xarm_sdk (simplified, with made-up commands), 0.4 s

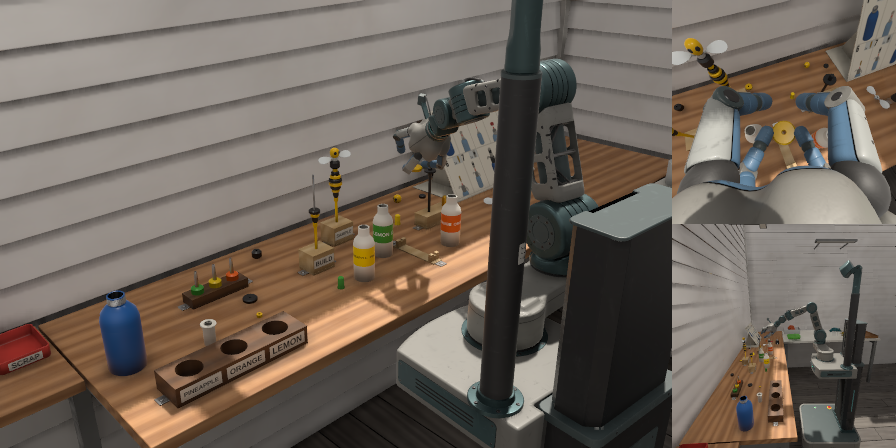R 613 -284 272, 73 -24 -64, -65 -54 -54, 50, tips 0 -34 158, 34 0 157, 0 35 157, -35 0 158. Base. Camera -640 900 859, 73 -54 -41, -61 -80 -3
arm.set_servo_cartesian([612.8, -284.3, 272.1, -139.8, -33.1, -75.1])
arm.set_gripper_position(266)
arm.move_thumb(0.0, -34.5, 157.5)
arm.move_index(34.4, 0.0, 157.3)
arm.move_middle(0.0, 34.7, 156.9)
arm.move_ring(-35.0, 0.0, 157.8)
base.move(0.0, 0.0, 0.0)

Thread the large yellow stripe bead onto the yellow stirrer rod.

arm.set_servo_cartesian([650.2, -187.6, 295.5, -139.6, -32.7, -65.1])
arm.set_gripper_position(248)
arm.move_thumb(0.0, -34.2, 157.6)
arm.move_index(34.3, 0.0, 157.6)
arm.move_middle(0.0, 31.0, 155.7)
arm.move_ring(-31.1, 0.0, 156.8)
